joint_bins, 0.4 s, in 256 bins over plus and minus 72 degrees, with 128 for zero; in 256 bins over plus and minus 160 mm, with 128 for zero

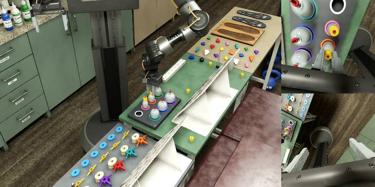R joints 130 37 -106 140 -71 27 -167, 364 -230 492, 0 0 -100, 0 -100 0, 110. L joints 63 30 -108 106 -65 -31 121, 369 204 82, 0 0 -100, -67 -74 0, 20. Torso joints 919. Base. Camera 1623 23 1125, -77 8 -64, 12 99 -2

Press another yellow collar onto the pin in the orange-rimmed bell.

128 128 128 128 128 128 128 255 128 128 128 128 128 128 128 76 128 128 128 128
